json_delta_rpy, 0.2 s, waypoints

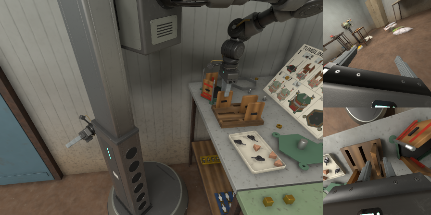R 363 -264 960, -1 0 -100, 66 75 0, 34. L -285 219 747, -99 -1 -14, 8 77 -63, 110. Base. Camera -393 -610 1422, 56 60 -57, 71 -71 -5

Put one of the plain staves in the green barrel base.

{"right": {"position": {"x": 0.1, "y": 0.3, "z": 0.3}, "rotation": {"roll": 0.1, "pitch": -0.1, "yaw": 0.0}, "grip": 0.00}, "left": {"position": {"x": 0.1, "y": 0.3, "z": -0.1}}}
